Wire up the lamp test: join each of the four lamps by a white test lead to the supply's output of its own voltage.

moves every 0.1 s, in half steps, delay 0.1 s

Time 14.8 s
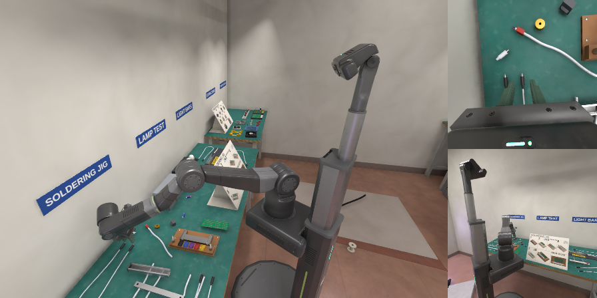C526 R386711437506595530598500479032e465617432

hold
R502512500502502500500
R502528502
R502540502504502500500
R500542502504502500500
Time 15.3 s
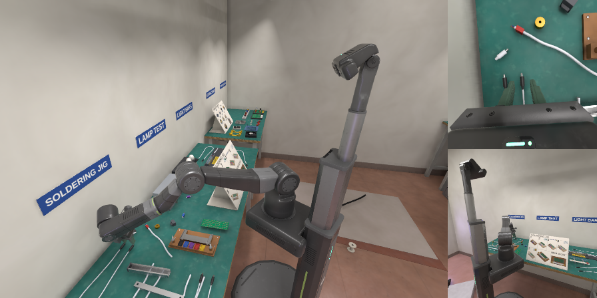C526 R386714437507595531598500479032e465619431

R502536500504502500500
R502526500
R502518500
R502512500
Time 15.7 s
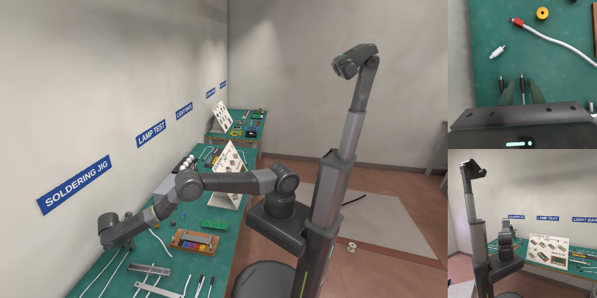C526 R385722437508594533597500477032e463627430

R504508501
hold
R502500500
R502500500
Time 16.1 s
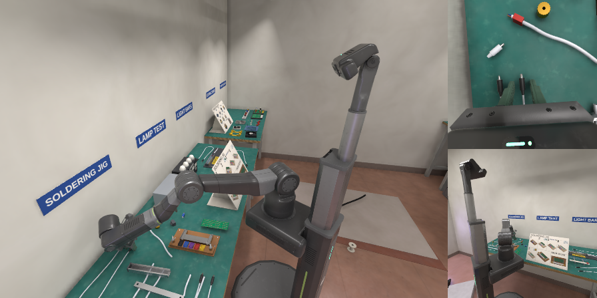C526 R385724437508594533597500477032e463629430

hold
hold
R502500500500500500468
R502500498
hold
